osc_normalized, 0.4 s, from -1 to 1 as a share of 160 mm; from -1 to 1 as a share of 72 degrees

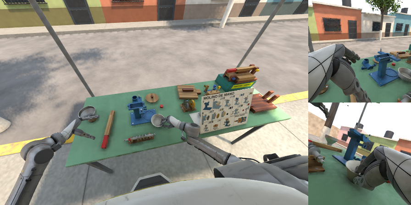R 509 -160 30, 30 57 -76, 67 44 60, 0, tips 17 42 134, 26 56 136, 7 56 135, -11 44 69. L 479 264 212, 17 -67 -72, -93 13 -34, 104, tips 9 10 133, 25 -112 135, 7 -113 135, -11 -113 131. Base. Head -12 49. Camera 129 -15 757, 64 -13 -75, -20 -98 0

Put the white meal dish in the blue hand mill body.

[-0.002, -0.003, 0.062, 0.000, 0.000, 0.000, 1.00, 0.001, 0.006, -0.003, 0.000, 0.000, 0.000, 0.000, 0.000, 0.000, 0.000, 0.004, -0.027, 0.000, 0.000, 0.000, 0.000, 0.000, 0.000, -1.00, 0.000, 0.000, 0.000, 0.000, 0.000, 0.000, 0.000, 0.000, 0.000, 0.000, 0.000, 0.000, 0.000, 0.000, 0.000, 0.000, 0.000]
